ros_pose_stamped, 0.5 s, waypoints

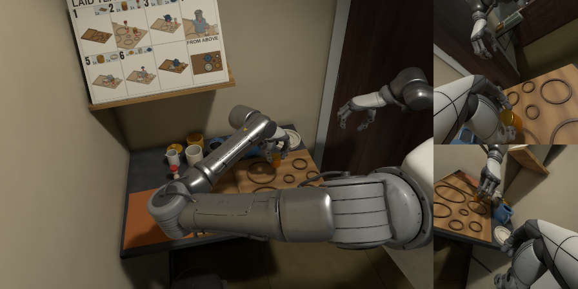R 565 -143 1006, 9 15 -99, 52 84 17, 40, tips 14 23 134, 25 79 135, 6 79 135, -11 79 131. L 535 166 991, 0 0 -100, -21 98 0, 28, tips 15 -28 134, 26 -71 135, 6 -73 135, -11 -47 60. Base. Camera -147 487 1744, 73 -13 -67, -27 -96 -11
right_pose: {position: {x: 0.5651, y: -0.1426, z: 1.0061}, orientation: {x: 0.273, y: 0.958, z: 0.083, w: 0.022}}
right_gripper: {position: 0.0396}
right_thumb: {thumb_x: 0.0140, thumb_y: 0.0229, thumb_z: 0.1340}
right_index: {index_x: 0.0246, index_y: 0.0788, index_z: 0.1353}
right_middle: {middle_x: 0.0064, middle_y: 0.0786, middle_z: 0.1351}
right_ring: {ring_x: -0.0112, ring_y: 0.0791, ring_z: 0.1314}
left_pose: {position: {x: 0.5351, y: 0.1657, z: 0.9913}, orientation: {x: -0.105, y: 0.994, z: 0.001, w: 0.001}}
left_gripper: {position: 0.0280}
left_thumb: {thumb_x: 0.0148, thumb_y: -0.0277, thumb_z: 0.1342}
left_index: {index_x: 0.0257, index_y: -0.0708, index_z: 0.1347}
left_middle: {middle_x: 0.0064, middle_y: -0.0731, middle_z: 0.1351}
left_ring: {ring_x: -0.0111, ring_y: -0.0465, ring_z: 0.0600}
base: {forward: 0.0000, left: 0.0000, turn_left: 0.000}

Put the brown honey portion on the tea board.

right_pose: {position: {x: 0.5651, y: -0.1430, z: 1.0060}, orientation: {x: 0.273, y: 0.958, z: 0.083, w: 0.022}}
right_gripper: {position: 0.0400}
right_thumb: {thumb_x: 0.0142, thumb_y: 0.0224, thumb_z: 0.1340}
right_index: {index_x: 0.0245, index_y: 0.0789, index_z: 0.1354}
right_middle: {middle_x: 0.0064, middle_y: 0.0781, middle_z: 0.1350}
right_ring: {ring_x: -0.0113, ring_y: 0.0797, ring_z: 0.1314}
left_pose: {position: {x: 0.4942, y: 0.0540, z: 0.9743}, orientation: {x: 0.037, y: 0.999, z: 0.001, w: 0.001}}
left_gripper: {position: 0.0130}
left_thumb: {thumb_x: 0.0138, thumb_y: -0.0378, thumb_z: 0.1320}
left_index: {index_x: 0.0247, index_y: -0.0678, index_z: 0.1347}
left_middle: {middle_x: 0.0064, middle_y: -0.0680, middle_z: 0.1336}
left_ring: {ring_x: -0.0111, ring_y: -0.0464, ring_z: 0.0603}
base: {forward: 0.0000, left: 0.0001, turn_left: 0.000}
